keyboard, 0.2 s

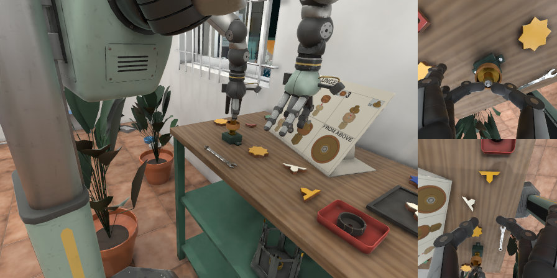R 245 218 591, 1 100 0, -76 0 -65, 32, tips 0 -25 145, 23 103 129, 0 24 146, -23 100 131. L 109 300 875, 0 100 0, -3 0 -100, 9, tips 0 15 129, 23 -79 144, 0 -12 131, -23 -80 144. Base. Camera 401, 1 41 91, 100 -4 0

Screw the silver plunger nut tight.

L> a1 r15 s1 e1 z10 thumb 0 5 0 index 0 -11 -6 middle 0 -6 0 ring 0 -11 -6
